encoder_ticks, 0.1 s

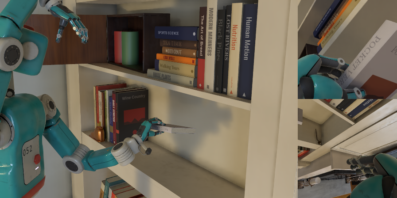R joints 168 -6 -102 32 -54 115 -137, 209 13 1872, 0 0 -100, 100 0 0, 63, tips 10 -8 81, 14 69 82, 3 70 83, -8 70 80, -19 69 68. L joints 21 18 -19 100 -88 -65 88, 411 257 1570, 71 69 -13, 3 -22 -97, 13, tips 10 -19 84, 19 -41 83, 2 -43 83, -10 -42 80, -19 -59 72. Torso joints 884. Camera 586 -829 1916, -19 96 -22, 98 20 0
3957,1978,889,2416,1439,3361,485,63,10,-8,81,14,69,82,3,70,83,-8,70,80,-19,69,68,2286,2252,1837,3184,1052,1304,3048,13,10,-19,84,19,-41,83,2,-43,83,-10,-42,80,-19,-59,72,884

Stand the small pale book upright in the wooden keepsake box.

3957,1978,889,2415,1439,3361,485,63,10,-8,81,14,69,82,3,70,83,-8,70,80,-19,69,68,2289,2217,1837,3200,1013,1250,3113,0,15,-50,69,13,-25,76,2,-42,83,-9,-36,78,-19,-60,72,884
